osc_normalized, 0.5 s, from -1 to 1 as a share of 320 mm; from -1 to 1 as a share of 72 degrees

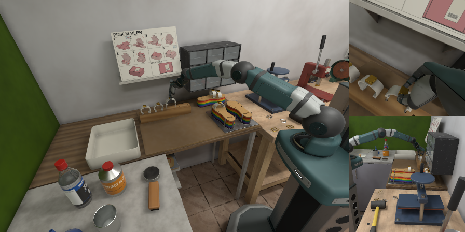R 631 -573 1059, 33 11 -94, 31 -95 0, 8, tips 15 30 124, 15 63 125, 7 44 67. Base. Camera 554 488 1581, 5 -84 -54, -100 -1 -6

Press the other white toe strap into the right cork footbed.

[-0.118, -0.002, 0.137, -0.007, -0.007, -0.029, 1.00, 0.002, 0.012, -0.003, 0.003, -0.013, -0.003, 0.000, 0.003, -0.006, 0.000, 0.000, 0.000]
